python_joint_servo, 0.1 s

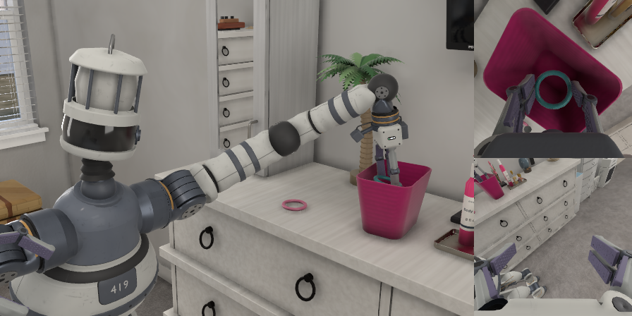R joints 155 87 89 116 132 77 0, 326 -248 202, 46 68 -57, 74 -65 -18, 120. L joints 157 64 65 46 -101 -113 19, 345 631 141, 6 20 -98, 73 -68 -9, 64. Torso joints 414. Camera 941 -457 564, -69 65 -30, 69 73 -1
right.servo_j([2.698, 1.518, 1.552, 2.026, 2.302, 1.345, 0.003])
right.gripper.move(0.120)
left.servo_j([2.739, 1.109, 1.141, 0.799, -1.757, -1.970, 0.331])
left.gripper.move(0.064)
torso.move(0.414)

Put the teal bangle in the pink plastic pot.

left.servo_j([2.671, 1.141, 1.120, 0.811, -1.706, -1.933, 0.350])
left.gripper.move(0.060)
